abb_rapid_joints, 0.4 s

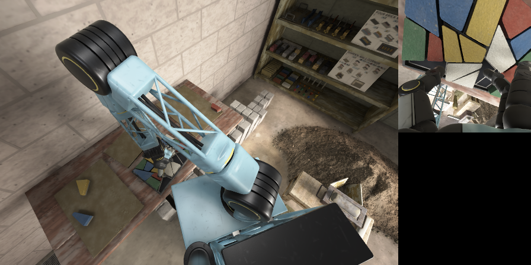R joints -42 51 -2 133 39 -4 32, 398 258 67, 4 -6 -100, 86 -50 7, 89, tips 0 -57 176, 30 119 162, 0 55 178, -30 124 157. Torso joints 748. Base. Camera 5 181 1024, 49 -16 -85, -32 -95 0
MoveAbsJ [-42.2,51.5,-2.1,132.6,38.8,-4.3,32.4], vmax, fine, tool0;
g_MoveTo 88.9;
Set_thumb [0.0,-57.5,176.2];
Set_index [30.3,119.3,161.7];
Set_middle [0.0,54.7,177.9];
Set_ring [-30.3,124.3,156.9];
Set_torso [748.2];
Set_base [0.0,0.0,0.0];

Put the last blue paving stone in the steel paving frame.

MoveAbsJ [-57.1,46.8,-10.6,130.5,40.9,5.7,40.2], vmax, fine, tool0;
g_MoveTo 66.9;
Set_thumb [0.0,-47.5,176.2];
Set_index [30.3,124.4,156.6];
Set_middle [0.0,43.6,177.9];
